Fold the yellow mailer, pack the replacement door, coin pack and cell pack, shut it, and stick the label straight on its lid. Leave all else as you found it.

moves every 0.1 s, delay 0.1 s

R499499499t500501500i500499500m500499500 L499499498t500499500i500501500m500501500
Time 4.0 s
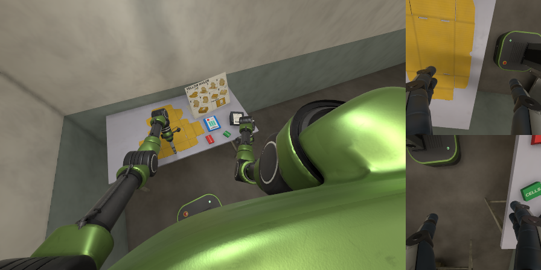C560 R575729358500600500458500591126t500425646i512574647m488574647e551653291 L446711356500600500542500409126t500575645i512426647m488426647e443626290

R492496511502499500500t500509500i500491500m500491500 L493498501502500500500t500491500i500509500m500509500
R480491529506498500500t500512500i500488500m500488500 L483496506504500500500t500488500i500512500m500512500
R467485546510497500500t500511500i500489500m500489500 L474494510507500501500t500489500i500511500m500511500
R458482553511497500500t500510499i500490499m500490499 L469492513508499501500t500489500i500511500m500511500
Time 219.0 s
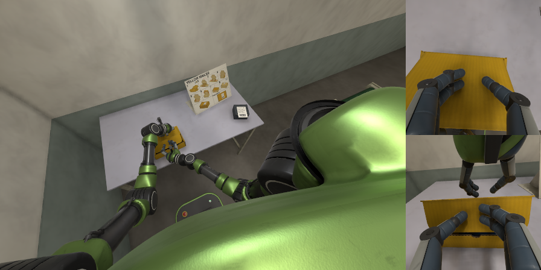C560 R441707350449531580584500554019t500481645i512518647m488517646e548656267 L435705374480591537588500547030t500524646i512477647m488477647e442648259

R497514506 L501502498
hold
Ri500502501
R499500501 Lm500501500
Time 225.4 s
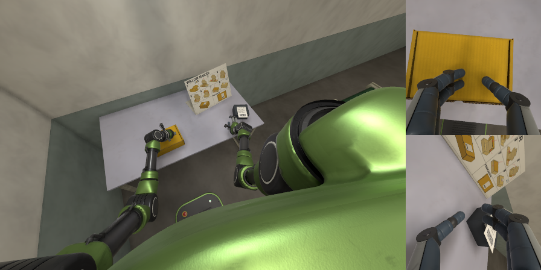C560 R557719410489540591524412542030t500476646i512523647m488523647e550654286 L438713368480591537588500547030t500524646i512477647m488477647e443650254

R570507497499498478500
R550505496498499484500
R527502496
hold
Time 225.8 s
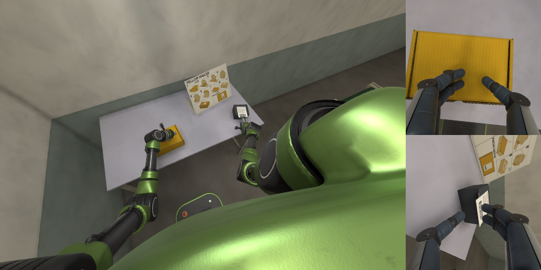C560 R580722410496542591502409542030t500476646i512523647m488523647e554653290 L438713368480591537588500547030t500524646i512477647m488477647e443650254

R502499498
hold
hold
hold
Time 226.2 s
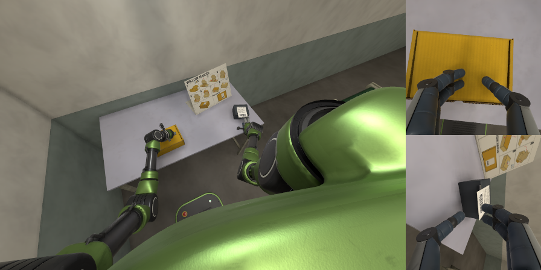C560 R582722410498543590500410543030t500476646i512523647m488523647e555653290 L438713368480591537588500547030t500524646i512477647m488477647e443650254

hold
R499498499 L499499498
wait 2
R499498498
hold
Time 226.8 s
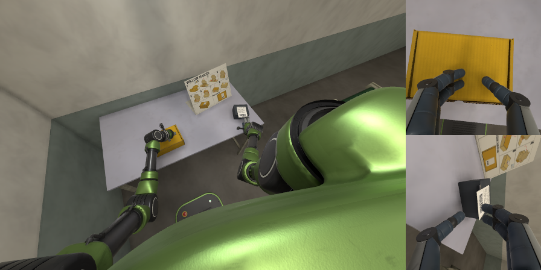C560 R582721410498543590500410543030t500476646i512523647m488523647e554653290 L438713368480591537588500547030t500524646i512477647m488477647e443650253

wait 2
R501503509t500501500i500499500m500499500
R502506519
R502508528t500504499i500496499m500496499
R502507530t500503500i500496500m500496500
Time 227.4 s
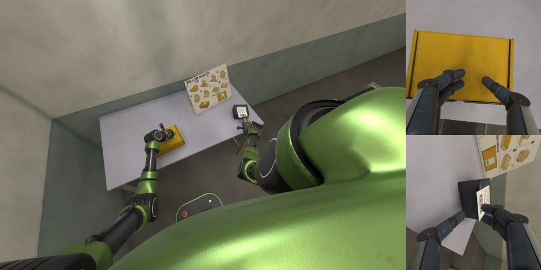C560 R583723413498543590500410543028t500477645i512522647m488522647e556651296 L438713368480591537588500547030t500524646i512477647m488477647e443650254

R501504529t500502499i500497499m500498499
R500500526t500506498i500495498m500495498
R499498517t500501500i500498500m500499500
Rt500505499i500496499m500496499
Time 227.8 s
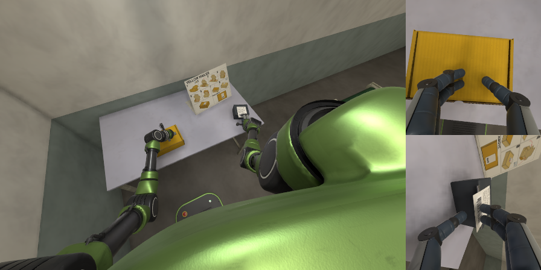C560 R583725422498543590500410543019t500481644i512518646m488518645e559647306 L438713368480591537588500547030t500524646i512477647m488477647e442650253

Rt500508498i500493499m500494499
Rt500499500i500501500m500501500
R500499499t500502500i500498500m500498500
Rt500500502i500498501m500499501
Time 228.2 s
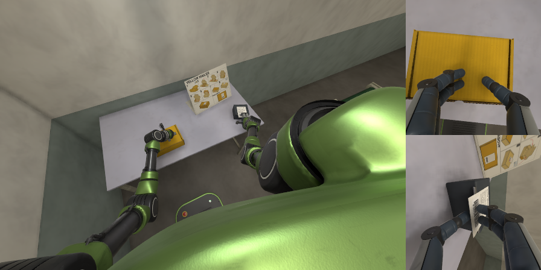C560 R583724424498543590500410543012t500485643i512514645m488515645e559647307 L438713368480591537588500547030t500524646i512477647m488477647e443650253

Rt500501502i500498501m500498501
Rt500502501i500497501m500498501
Rt500504501i500496501m500497501
Rt500505500i500498500m500496500
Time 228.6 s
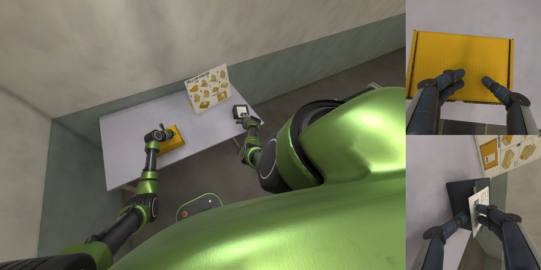C560 R583724424498543590500410543010t500486645i512513647m488514646e559646307 L438713368480591537588500547030t500524646i512477647m488477647e443650253

Rt500505500i500501500m500495500
Rt500505500m500495500
Rt500503500i500498500m500499500
Rt500504498i500494498m500496498
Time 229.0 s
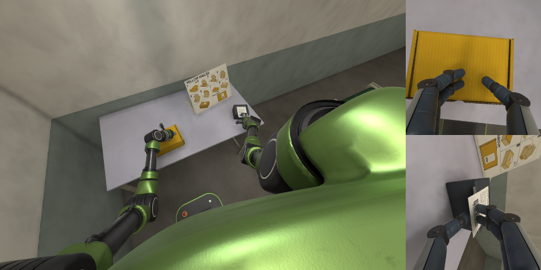C560 R583724424498543590500410543003t500492646i512513647m488511647e559646307 L438713368480591537588500547030t500524646i512477647m488477647e443650253

Rt500507495i500491496m500492496
Rt500510494i500489495m500490495
Ri500490496
hold
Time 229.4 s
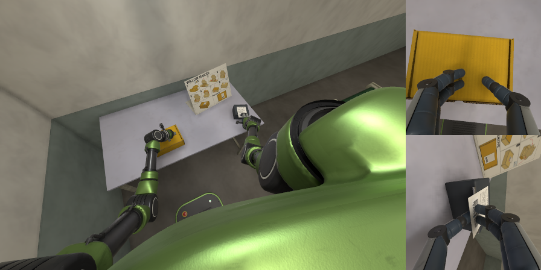C560 R583724424498543590500410543000t500494644i512510646m488510646e559646307 L438713368480591537588500547030t500524646i512477647m488477647e443650253

hold
R499493499m500491497
R499486501t500508496
R499481502
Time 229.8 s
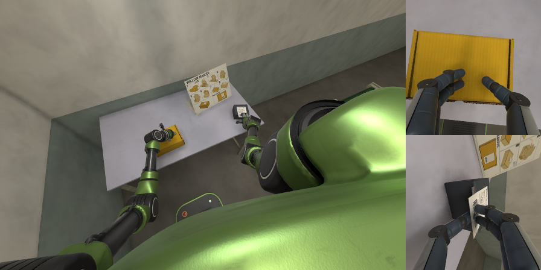C560 R583723424498543590500410543000t500495643i512510646m488510646e559646307 L438713368480591537588500547030t500524646i512477647m488477647e443650253

R499476504i500491497
R499465509t500507497
R499453515
R499444516
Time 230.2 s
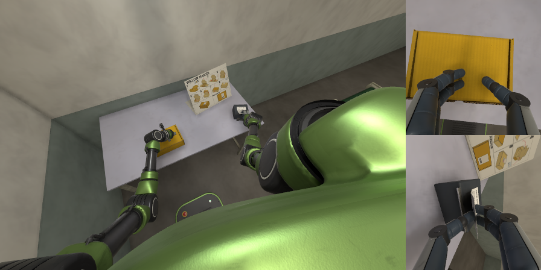C560 R583715427498543590500410543000t500496643i512508646m488508646e558647306 L438713368480591537588500547030t500524646i512477647m488477647e442650253

R500443514
R500457508
hold
hold
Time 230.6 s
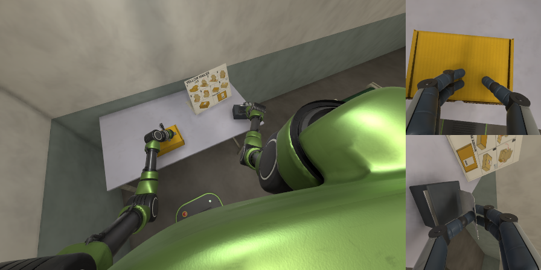C560 R583699431498543590500410543000t500496643i512508646m488508646e558647306 L438713368480591537588500547030t500524646i512477647m488477647e443650253

hold
hold
hold
R480487491 L494497497t500495500i500505500m500506500
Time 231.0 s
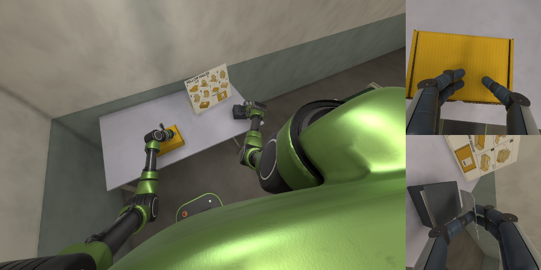C560 R583698431498543590500410543000t500496643i512508646m488508646e558647306 L438713368480591537588500547030t500524646i512477647m488477647e443650253

R460477485500499500500 L489495495
R440472482500498499500 L484493493t500495500i500505500
R432475483500496499500i500491496m500492496 L482492492t500497499m500503499
R428483486500495500500 L482491493t500492498i500506499m500506498
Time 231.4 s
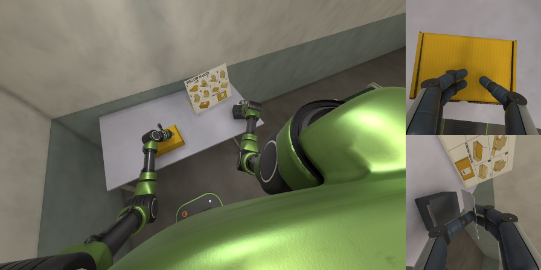C560 R570692427497543590499410543000t500496643i512508646m488508646e554650301 L434712366480591537588500547020t500519646i512482647m488482647e442651252

R427489489500494500500 L482492493500499500500t500499500i500501500m500501500
R426494490500493501500 L483493493
R425496490500492500500 L483493492
R425498488500492500500 L483492491
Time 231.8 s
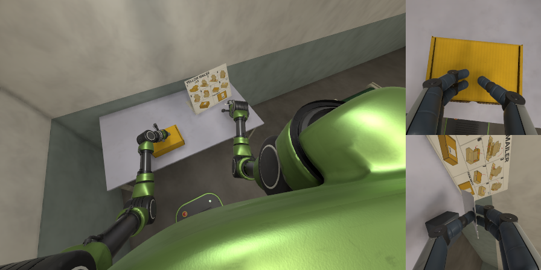C560 R544689424490544589496410544000t500495643i512508646m488508646e547652295 L429709364480591537588500547016t500517645i512484646m488484647e441651250

R425499485500492500500 L483492491t500501500m500499500
R426499482500492500500 L483492491500501500500
R427499480500491501500 L483493492
R428499477500491500500t500506498 L483493492499501500500
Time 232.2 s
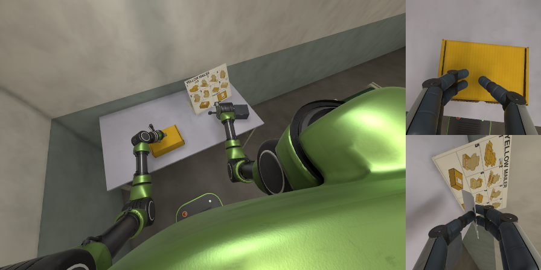C560 R523689419484544588492410543000t500495643i512508646m488508646e543653292 L424707362480591537588500547018t500518645i512483646m488483647e440652249

R429499475500491500500 L482494493499501501500
R430499472500491500500 L482495493498502501500
R432498469500491501500 L481496494498502501500
R433498466500491501500 L481497495497503501500
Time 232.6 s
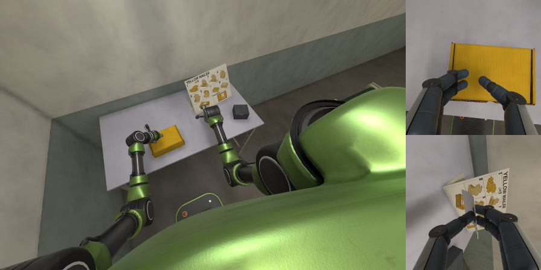C560 R497689410475544586487410542000t500495643i512508646m488508646e539654288 L417705360480591536589502545018t500518645i512483646m488483647e438652249

R434499463501491501500 L481499496497503501500
R436499460501492500500 L481500497497504501500
R437499458501492500500 L481502497496505501500
R439499456500492500500 L481502498495505501500
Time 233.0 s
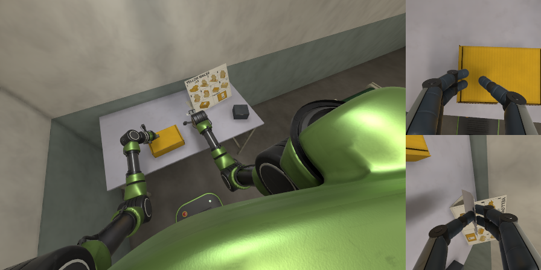C560 R478689400468543584484410541000t500495643i512508646m488508646e537654285 L412705359481592534591504542018t500518645i512483646m488483647e436651250

R440501455500492501500 L481502500495506501500
R440503454500492501500 L482503500494506501500
R440506455500493501500 L481503501495507501500
R440511457500494500500 L481503500494507500500
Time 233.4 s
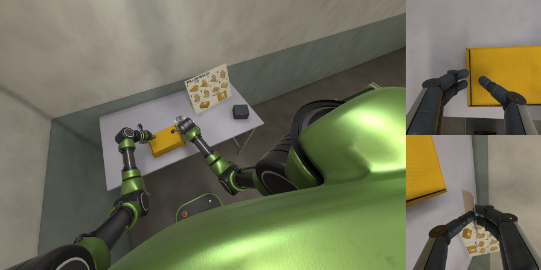C560 R459689385461543581481410539000t500495643i512508646m488508646e535654282 L406706359482594530593507536018t500518645i512483646m488483647e433649255

R439515460 L481502500494508500500
R439520462501497500500 L481502499494508500500
R441521465 L482501498495508500500
R458516474 L487500498496505500500
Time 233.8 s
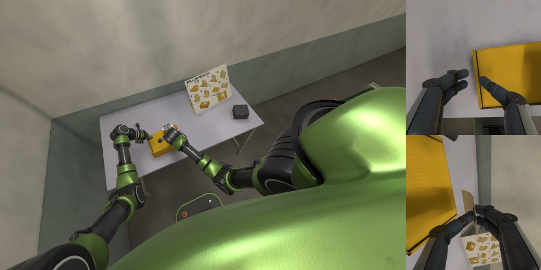C560 R437695371458543580480410537000t500495643i512508646m488508646e527653282 L399708359484596525596509526018t500518645i512483646m488483647e428645262

R477508485500499501500 L493499498
hold
hold
L502498500500500500500
